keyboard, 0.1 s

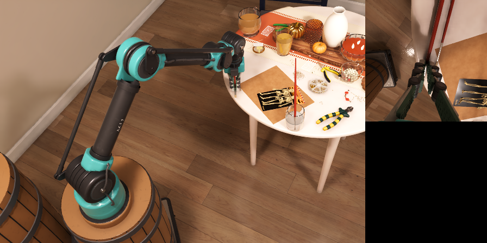R 53 1312 1185, 0 100 -1, 100 0 -5, 6. Camera 1339, -11 79 61, 99 13 0

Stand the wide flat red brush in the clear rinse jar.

> f2 w10 e1 x6
